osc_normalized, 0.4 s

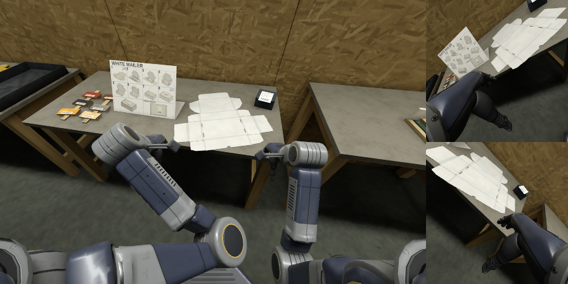R 466 -217 118, 0 0 -100, 100 0 0, 96, tips 15 -12 123, 21 106 124, 4 106 125, -13 107 122, -28 104 102. L 436 175 192, 0 0 -100, -100 0 0, 96, tips 15 12 123, 21 -106 124, 4 -106 125, -13 -107 122, -28 -104 102. Base. Head 0 48. Camera 112 -1 641, 67 0 -74, 0 -100 0

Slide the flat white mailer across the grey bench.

[-0.014, -0.006, 0.006, 0.003, -0.002, 0.000, -1.00, 0.000, 0.000, 0.000, 0.000, 0.000, 0.000, 0.000, 0.000, 0.000, 0.000, 0.000, 0.000, 0.000, 0.000, 0.000, -0.016, -0.007, 0.008, 0.003, -0.002, 0.000, -1.00, 0.000, 0.000, 0.000, 0.000, 0.000, 0.000, 0.000, 0.000, 0.000, 0.000, 0.000, 0.000, 0.000, 0.000, 0.000, 0.131, 0.041, -0.028, 0.000, 0.000]
